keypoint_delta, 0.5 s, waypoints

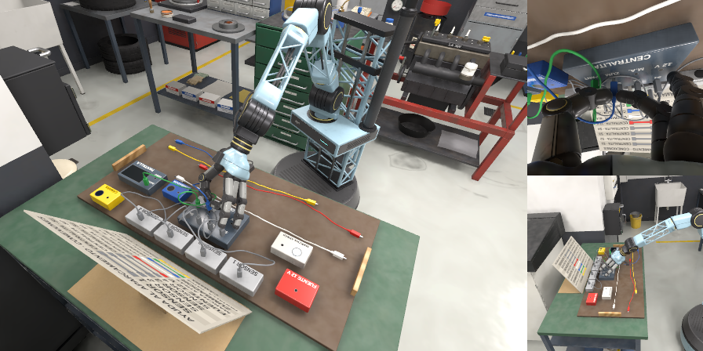R -124 629 544, -45 73 -51, 68 -9 -73, 5, tips 0 -16 158, 30 94 176, 0 11 160, -30 96 176. Base. Camera 704, 3 68 73, 100 -5 0

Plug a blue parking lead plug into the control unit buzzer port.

R510499509504500498498501504t500512493i500498501m500480488r500496501 B500500500
